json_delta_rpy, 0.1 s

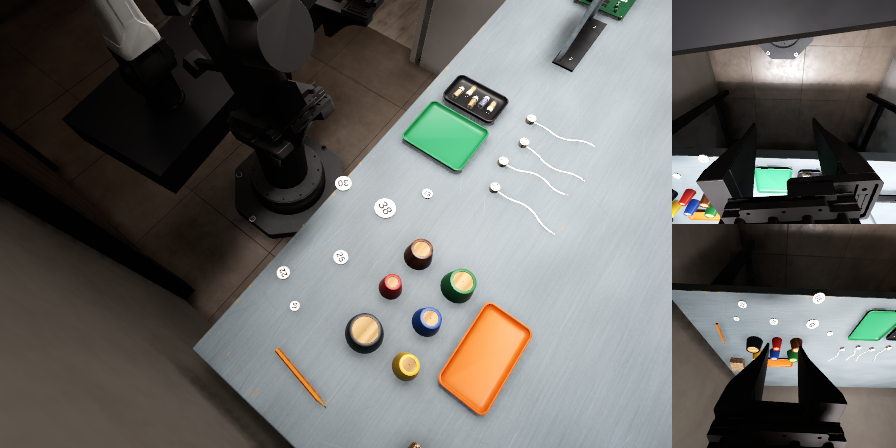R 379 -342 179, 42 -5 -91, 18 98 3, 39. L 265 -10 107, 3 -2 -100, 2 100 -2, 75. Camera 605 -557 611, -23 33 -92, 86 52 -3

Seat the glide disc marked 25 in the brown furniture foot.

{"right": {"position": {"x": 14.9, "y": -5.6, "z": -6.4}, "rotation": {"roll": -0.2, "pitch": -3.1, "yaw": -0.8}}}
